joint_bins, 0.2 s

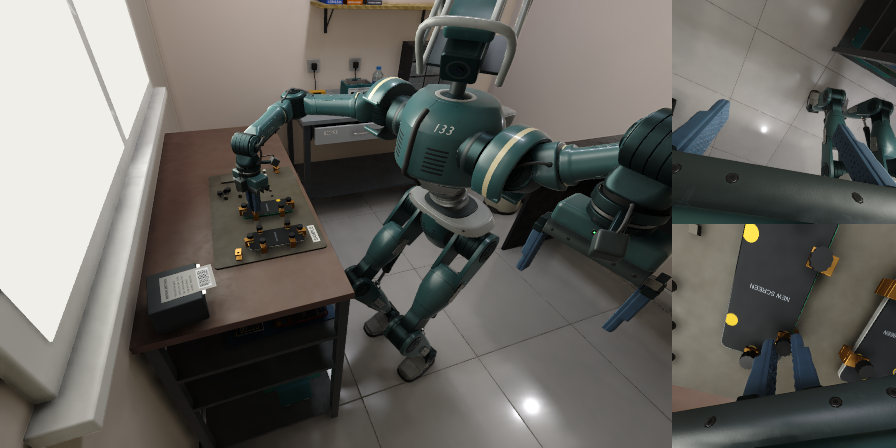R joints 80 54 -86 94 -96 86 -158, 487 -292 52, 0 0 -100, -31 95 0, 16. L joints 21 123 -7 104 124 -97 8, 304 464 318, 0 0 -100, 0 -100 0, 110. Torso joints 321. Base. Camera 736 529 649, -44 -64 -62, -84 54 4

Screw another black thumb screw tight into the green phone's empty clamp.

127 128 128 128 127 126 129 20 127 128 128 128 128 128 128 255 128 128 128 128
